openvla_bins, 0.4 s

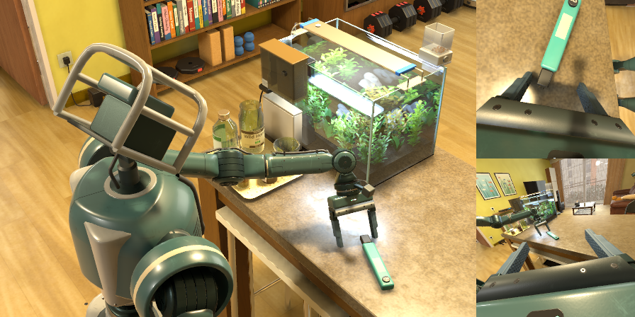R 226 348 1131, 38 -50 78, 92 16 -35, 110. L 313 209 1710, 19 98 11, -95 21 -22, 89. Camera 1207, -5 -81 -59

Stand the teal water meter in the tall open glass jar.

128 128 128 128 128 128 255 128 128 128 128 129 127 114
